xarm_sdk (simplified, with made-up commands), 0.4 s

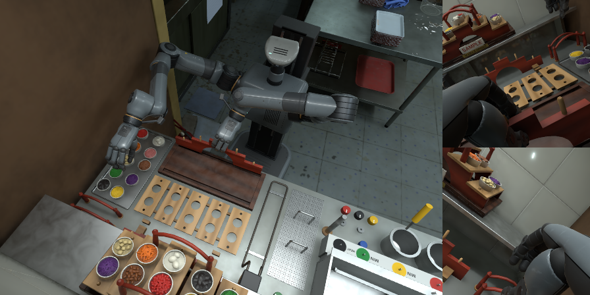R 709 -290 1015, 42 6 -90, 90 9 43, 32, tips 16 22 124, 26 71 125, 6 71 124, -15 71 121. L 427 -81 925, 21 -22 -95, -97 -14 -18, 7, tips 17 -32 124, 24 -55 125, 6 -55 125, -13 -56 121. Base. Camera 980 220 1869, -49 -25 -84, -49 87 3
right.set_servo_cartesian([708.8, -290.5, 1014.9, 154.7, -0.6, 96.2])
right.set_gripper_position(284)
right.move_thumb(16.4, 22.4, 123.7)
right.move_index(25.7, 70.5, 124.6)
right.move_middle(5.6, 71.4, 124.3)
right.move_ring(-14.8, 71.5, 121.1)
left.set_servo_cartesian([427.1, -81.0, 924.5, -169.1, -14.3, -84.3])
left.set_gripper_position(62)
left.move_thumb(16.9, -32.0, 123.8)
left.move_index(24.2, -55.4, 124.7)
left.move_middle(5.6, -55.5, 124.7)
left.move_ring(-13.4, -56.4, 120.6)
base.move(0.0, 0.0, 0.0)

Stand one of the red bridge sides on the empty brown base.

right.set_servo_cartesian([708.7, -290.4, 1015.0, 154.6, -0.6, 96.2])
right.move_thumb(16.2, 22.5, 123.5)
right.move_index(25.6, 70.7, 124.7)
right.move_middle(5.6, 70.9, 124.3)
right.move_ring(-15.1, 71.4, 121.2)
left.set_servo_cartesian([426.5, -79.0, 910.3, -170.6, -15.1, -85.5])
left.set_gripper_position(0)
left.move_thumb(18.6, -51.0, 117.6)
left.move_index(23.3, -45.0, 120.7)
left.move_middle(5.6, -49.4, 121.9)
left.move_ring(-13.6, -55.0, 120.0)
